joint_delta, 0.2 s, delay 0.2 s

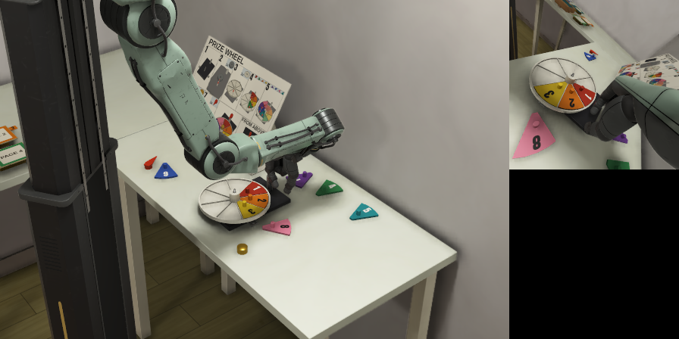R joints -53 16 72 36 -96 -100, 251 426 69, -1 -1 -100, -90 43 0, 10, tips 19 36 149, 21 77 151, 8 52 88, -13 49 79. Torso joints 811. Base. Camera 735 -1331 1367, -25 79 -56, 95 30 0

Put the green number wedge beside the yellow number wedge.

R524595332512691616500t500500500i500500500m500500501r500500501 B500500500
